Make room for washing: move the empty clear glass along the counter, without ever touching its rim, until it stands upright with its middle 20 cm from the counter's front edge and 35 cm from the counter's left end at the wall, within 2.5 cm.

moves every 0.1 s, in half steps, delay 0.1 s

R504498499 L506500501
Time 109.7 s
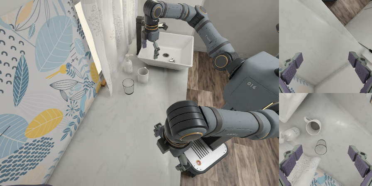C553 R515619411500600500550500413106e583587450 L524619279500600500550500413106e602584288

R504494499 L508494498e498502498
R504482499e500482498 L508484498e498488498
R504466501e500466498 L508466498e500470500
R506446501e501444496 L506448501e493468497
R506430501e505426493 L506432501e488472494
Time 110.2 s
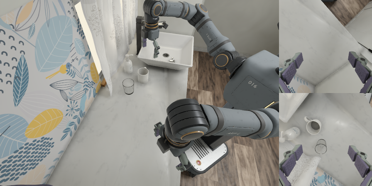C553 R515616411500600500550500413106e583585450 L524616279501600500550500413106e602582288

R504424499e504418491 L506426501e486470493
R504428499e503422493 L508430498e491460496
R504432499e499428496 L508434498e496448499
R504434499e500432498 L508436500e498442500
R504434499e500434498 L506436501e500438500
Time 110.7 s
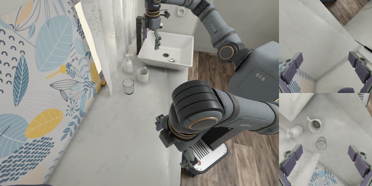C553 R515604411500600500550500413106e584571449 L524604279500600500550500413106e601574287

R504436499e498436498 L506436501e500434502
R504442499e494446501 L508444500e507418505
R504456499e493462504 L508458500e510422506
Le507446505
hold
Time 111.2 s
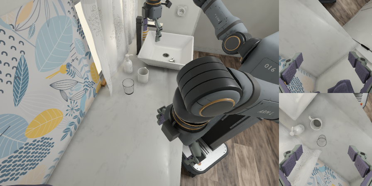C553 R515592411500600500550500413106e583560449 L524592279501600500550500413106e601560288

R504496501
hold
hold
hold
hold
R504500501 L508498498
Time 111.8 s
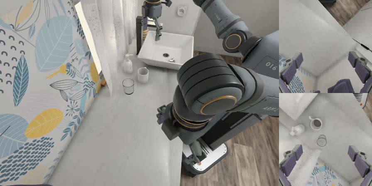C553 R515592411500600500550500413106e583559450 L524591279501600500550500413106e602556288

R498508502502502502500
R490520508503506503500
R478538513505512505500
R469556519508518508500
R458574522510524510500
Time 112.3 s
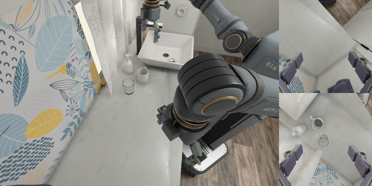C553 R513595412499600502547502412106e581562450 L524591279501600500550500413106e602556288

R450590523513530513500
R443604521514534515500
R439616514515538519500e462618494
R438626506513542524500e459636482 Le500504500
R439632495512546528500e460650470
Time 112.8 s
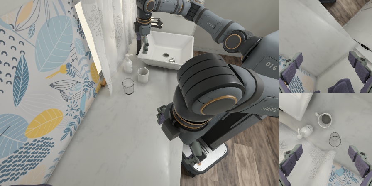C553 R502614416492599511527512405106e575578451 L524591279501600500550500413106e602556288

R443634482511550532500
R448632469510554535500
R455626457508556537500
R465618446505556540500
R476606438503556540500
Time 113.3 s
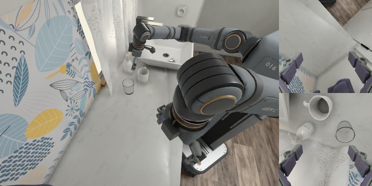C553 R490640412478595522490521403106e568608444 L524591279500600500550500413106e602557288

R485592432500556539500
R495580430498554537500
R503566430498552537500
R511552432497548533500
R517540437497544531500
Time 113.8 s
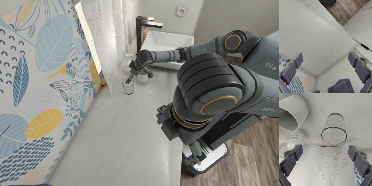C553 R487657400465588533452514413106e569634426 L524591279501600500550500413106e602557288

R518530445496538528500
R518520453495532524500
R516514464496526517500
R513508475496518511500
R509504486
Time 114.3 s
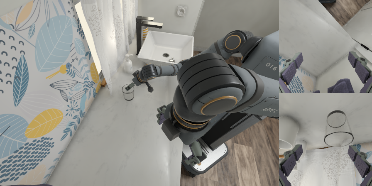C553 R490663390460583540432502427106e575647411 L524591279501600500550500413106e602557288

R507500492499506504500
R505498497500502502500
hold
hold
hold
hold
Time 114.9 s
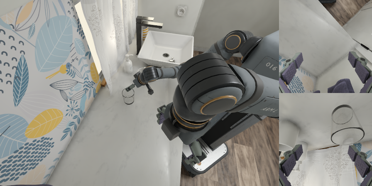C553 R491663388460582541429500429106e576649407 L524591279501600500550500413106e602557288

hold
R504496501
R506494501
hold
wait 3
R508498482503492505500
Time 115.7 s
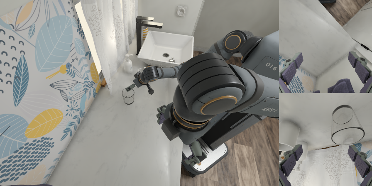C553 R491663389460582541429500429106e576649408 L524591279501600500550500413106e602557288

R513498464506482509500
R519502440509470514500
R520508426513462520500
R513530431513458524500
R499550449513456524500
